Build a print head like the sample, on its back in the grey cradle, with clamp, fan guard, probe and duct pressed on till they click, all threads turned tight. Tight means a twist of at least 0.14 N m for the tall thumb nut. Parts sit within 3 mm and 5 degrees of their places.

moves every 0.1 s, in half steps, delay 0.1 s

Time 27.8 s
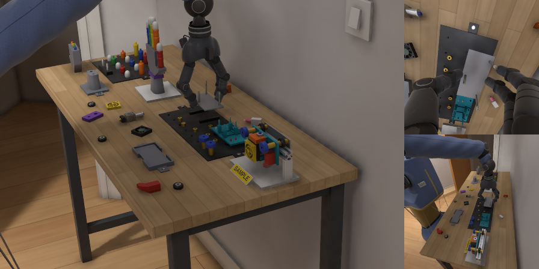C525 R490672680498600499582502558060t500469677i515563678m485541679e448558582

R457496424498498498500e490494421
R456496422e488496417
R456496422e486498417
R458498422e484500419
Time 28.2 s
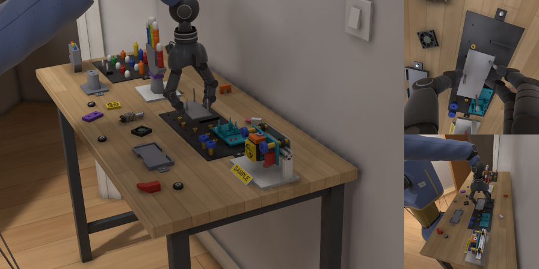C525 R480671662500600499581500559060t500469677i515563678m485541679e444556559

R458498422e482500419
R455496424500498500500e478502419
R456498422e476504419
R458498422e474506421
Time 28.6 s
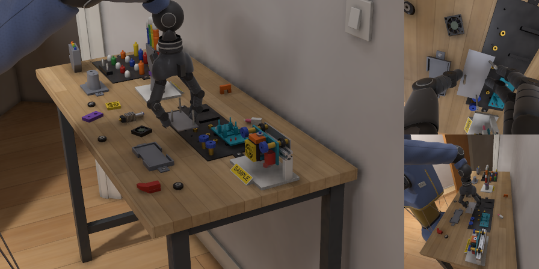C525 R471671645501600500581500559060t500469677i515563678m485541679e439556541

R457496424498500500500e472508423
R459496430e471508429
R465498436e475510435
R470508449e482514447
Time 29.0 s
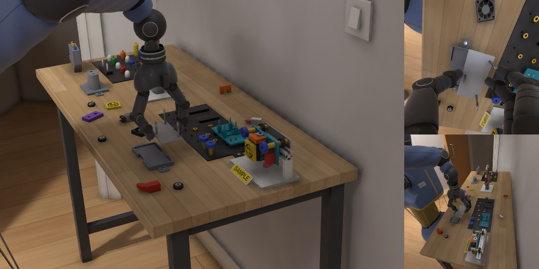C525 R463671630501600499581499559060t500469677i515563678m485541679e434557528

R478518461e490518459
R485522477e499518476
R492520490e505514488
R496512498
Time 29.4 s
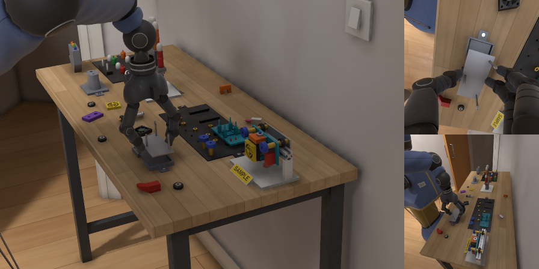C525 R459675620501600499581500559060t500469677i515563678m485541679e431560519

R498504502
R498500502
hold
hold
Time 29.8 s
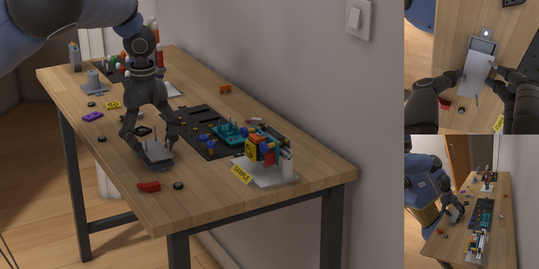C525 R458677620501600499581500559060t500469677i515563678m485541679e432561519

hold
R498498506500496496500
R495502512500494494500
R491504520500496494500
R489506524498500494500
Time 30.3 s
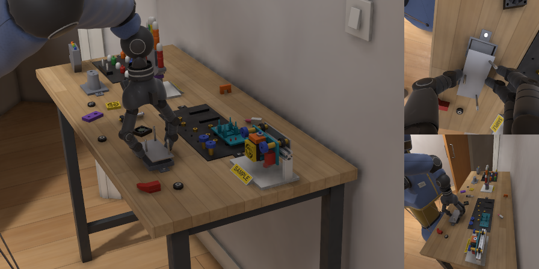C525 R458678622504600499579498561060t500469677i515563678m485541679e432560521

R489508520498500494500
R491508514
R494508508500500498500
R496506504500500498500
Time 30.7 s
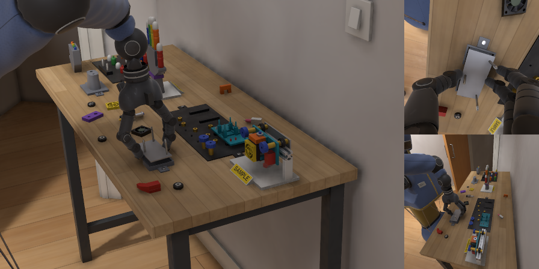C525 R457680625507600498579496561060t500469677i515563678m485541679e434560524

R498504502
R498502502
R496502502
R492500504
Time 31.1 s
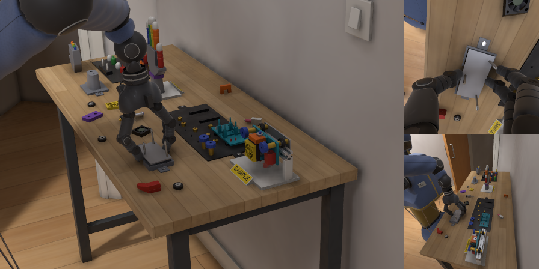C525 R456682625507600498579495562060t500469677i515563678m485541679e435561525

R494500504500500502500
R498500502502500506500
R500500500502500508500
R500502500502500506500
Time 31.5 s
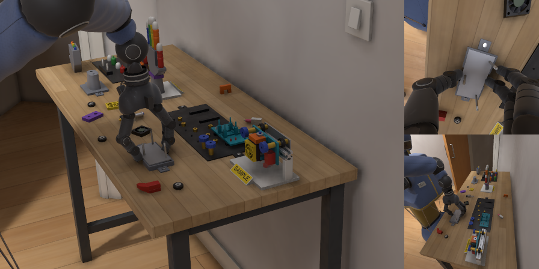C525 R456683625504600499579497561060t500469677i515563678m485541679e435562525

Re500504496
hold
R498500502500500500500
hold
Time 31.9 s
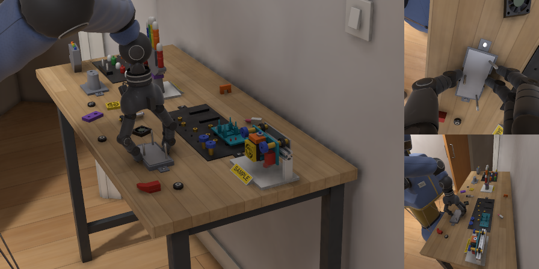C525 R456683625502600499579499561060t500469676i515563678m485541679e435562524

Rt500490500m500508500
Rm500509500
Rt500490500m500511500
Rt500489500m500511500
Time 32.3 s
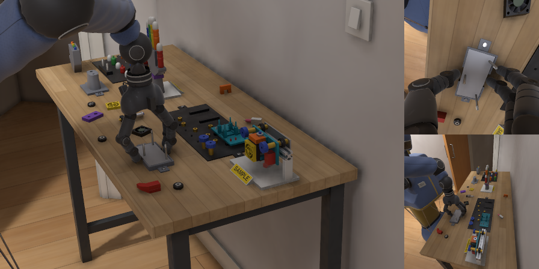C525 R456683625502600499579499561070t500462676i515563678m485547679e435562524

Rt500489500
Rm500502500
hold
hold
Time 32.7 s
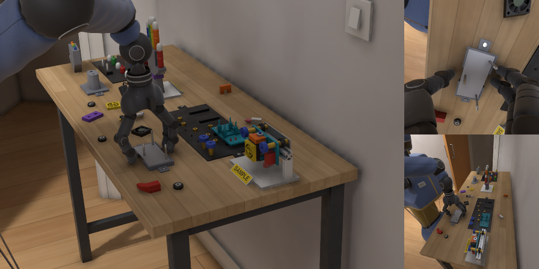C525 R456683625502600499579499561084t500451676i515563678m485554679e436562524

hold
R498498502
hold
Rm500492500
Rt500502500m500490500
R498496502t500504500m500490499
R498484502t500504500m500491500
R498468502m500498500
